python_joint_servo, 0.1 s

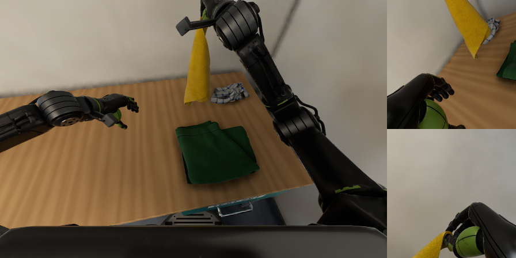R joints 65 13 -40 102 3 -73 40, 636 -35 1217, 73 12 -67, 66 11 74, 0, tips 17 44 122, 20 58 125, 2 49 127, -13 47 122, -27 49 109. L joints 59 74 -65 129 51 -53 42, 448 238 969, 16 -5 -99, -92 34 -16, 60, tips 15 -10 125, 21 -84 126, 4 -85 125, -12 -85 122, -27 -87 109. Torso joints 429. Base. Head 0 54. Camera 96 2 1388, 58 0 -81, 0 -100 0
right.servo_j([1.134, 0.221, -0.698, 1.782, 0.060, -1.271, 0.690])
right.gripper.move(0.000)
right.move_thumb(0.017, 0.044, 0.122)
right.move_index(0.020, 0.058, 0.125)
right.move_middle(0.002, 0.049, 0.127)
right.move_ring(-0.013, 0.047, 0.122)
right.move_little(-0.027, 0.049, 0.109)
left.servo_j([1.031, 1.299, -1.135, 2.259, 0.895, -0.933, 0.736])
left.gripper.move(0.060)
left.move_thumb(0.015, -0.010, 0.125)
left.move_index(0.021, -0.084, 0.126)
left.move_middle(0.004, -0.085, 0.125)
left.move_ring(-0.012, -0.085, 0.122)
left.move_little(-0.027, -0.087, 0.109)
torso.move(0.429)
base.move(0.000, 0.000, 0.000)
head.move(-0.001, 0.948)

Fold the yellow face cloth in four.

right.servo_j([1.185, 0.216, -0.728, 1.799, -0.008, -1.366, 0.750])
right.move_thumb(0.019, 0.068, 0.110)
right.move_index(0.020, 0.043, 0.119)
right.move_middle(0.005, 0.039, 0.120)
right.move_ring(-0.013, 0.048, 0.122)
left.servo_j([1.027, 1.299, -1.136, 2.258, 0.889, -0.930, 0.738])
left.gripper.move(0.059)
left.move_ring(-0.013, -0.085, 0.122)
left.move_little(-0.028, -0.087, 0.109)
torso.move(0.431)
